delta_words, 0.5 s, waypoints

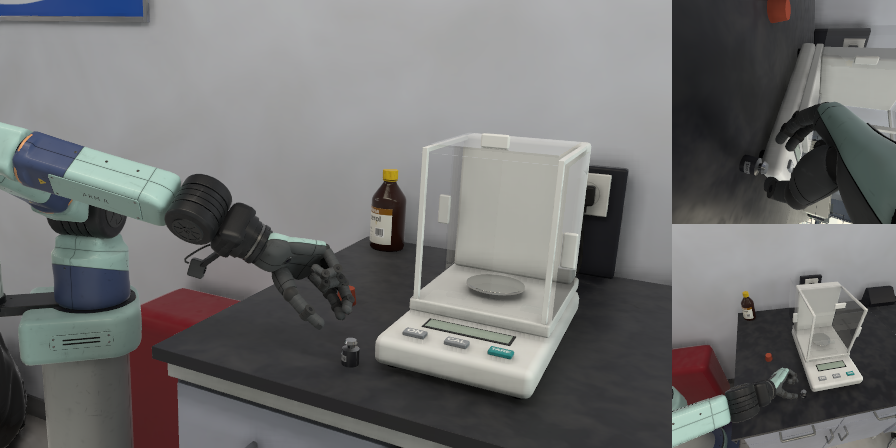R 2 364 922, 59 67 -45, 61 -1 79, 40, tips 15 19 124, 24 74 125, 6 74 125, -10 40 66, -21 39 59. Camera 1289, 1 24 97, 100 -3 0

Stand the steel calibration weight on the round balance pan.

R right 27 down 44 near 21 tipaway 0 open 1t500500500i500501500m500500500r500500500l500500500
